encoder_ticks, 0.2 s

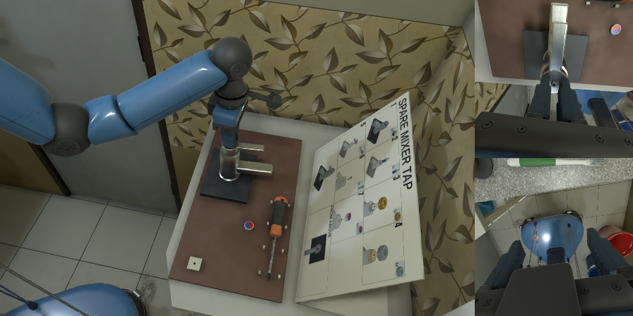R joints -20 9 105 0 -113 20, 454 -81 141, 0 0 -100, 0 -100 0, 94. L joints 29 22 89 0 -111 143, 501 450 162, 0 0 -100, -15 -99 0, 15. Torso joints 803. Base. Camera 583 -70 786, -7 60 -80, 99 16 3
1823,2145,3238,2048,761,2273,94,2379,2301,3059,2046,786,3669,15,803,0,0,2048

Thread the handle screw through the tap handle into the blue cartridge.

1823,2146,3238,2048,761,2273,94,2378,2300,3058,2046,786,3926,15,803,0,0,2048
